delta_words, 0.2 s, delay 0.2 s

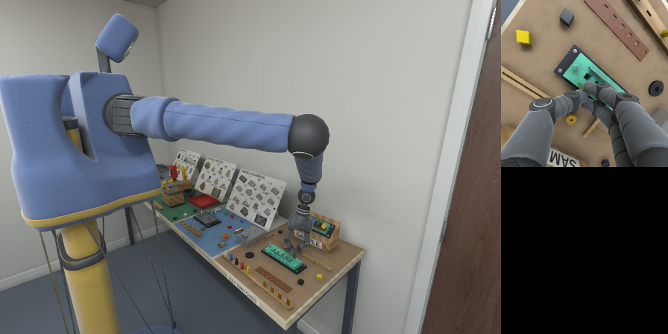R 196 660 954, -18 98 -8, -96 -16 21, 0, tips 0 -5 175, 15 6 177, -15 3 176. Base. Camera 720, 0 26 96, 100 1 0

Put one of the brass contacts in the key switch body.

R down 1 near 2 tipaway 5 tipleft 4t500515493i500483491m500488494 B500500500
